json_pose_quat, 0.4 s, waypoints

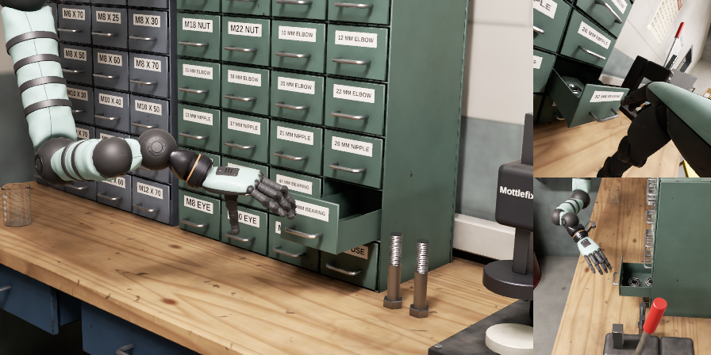R 568 137 176, 24 39 -89, 76 49 42, 96, tips 15 -12 123, 26 105 124, 5 106 125, -16 106 122, -40 102 103. Camera 1667 -1019 648, -67 71 -24, 73 69 1
{"arm": {"position": [0.568, 0.137, 0.176], "rotation": [0.017, 0.448, 0.862, 0.237], "gripper": 0.096, "thumb": [0.015, -0.012, 0.123], "index": [0.026, 0.105, 0.124], "middle": [0.005, 0.106, 0.125], "ring": [-0.016, 0.106, 0.122], "little": [-0.040, 0.102, 0.103]}}

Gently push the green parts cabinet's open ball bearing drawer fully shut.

{"arm": {"position": [0.565, 0.149, 0.159], "rotation": [-0.048, 0.391, 0.872, 0.291]}}
